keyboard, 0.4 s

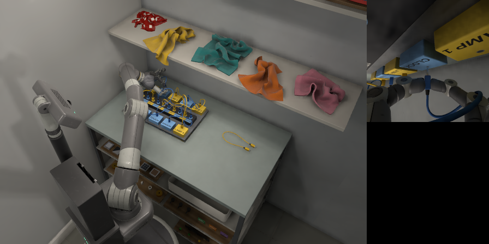R -101 1314 1472, 78 60 19, -19 -7 98, 5, tips 0 -16 157, 30 125 156, 0 13 161, -30 125 156. Base. Camera 1381, 0 74 67, 100 0 0

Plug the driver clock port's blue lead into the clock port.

> a2 f3 x5
